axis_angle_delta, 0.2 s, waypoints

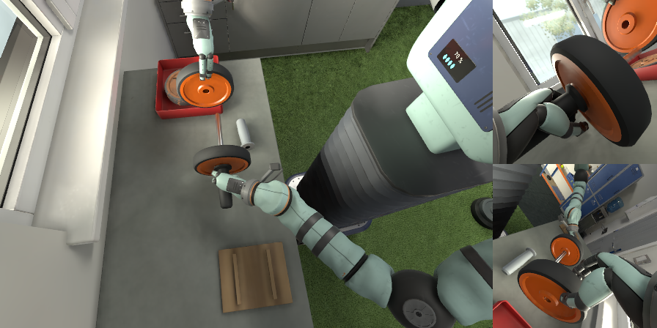R 514 -260 1088, 17 -5 -98, 9 100 -3, 27, tips 12 19 104, 18 58 105, 4 59 105. L 541 -32 913, 30 -46 -83, -85 28 -46, 0, tips 16 -29 105, 17 -35 76, 4 -25 65. Base. Camera 509 190 1521, -8 -38 -92, -97 23 -1

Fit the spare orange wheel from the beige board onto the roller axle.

right position: 0.0 0.4 -4.4; rotation: -0.64 -0.77 -0.05 0.3; gripper: 1.3; thumb: 0.1 1.9 -0.6; index: -0.1 -1.3 -0.4; middle: 0.0 -0.8 -0.2
left position: 2.3 -0.1 1.9; rotation: -0.89 0.44 0.08 0.6; gripper: 0.0; thumb: 0.0 -0.3 0.0; index: 0.0 0.1 -0.1; middle: 0.1 -0.2 -0.9
base: 0.0 0.0 0.0
